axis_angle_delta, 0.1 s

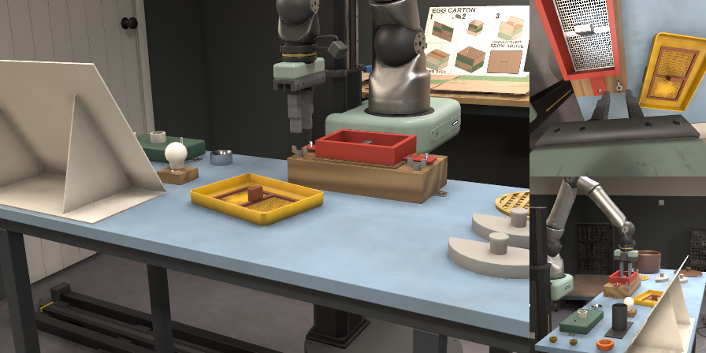R 12 -424 118, 0 1 -100, -4 -100 -1, 28. Base. Camera 646 -1537 385, -52 81 -28, 84 53 -4

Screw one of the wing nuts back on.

position: -0.4 -0.3 -0.7; rotation: -0.75 0.66 -0.05 0.4
base: 0.0 0.0 0.0
